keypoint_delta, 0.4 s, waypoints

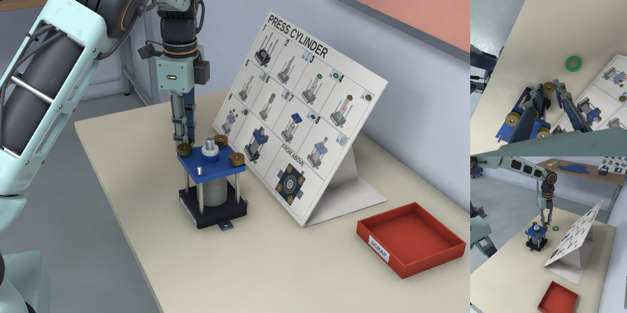R -106 578 982, -1 100 -1, 28 1 96, 26. Base. Camera 1474, -1 54 84, 100 1 0

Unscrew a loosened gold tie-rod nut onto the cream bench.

R498564505503500528497500476 B500500500
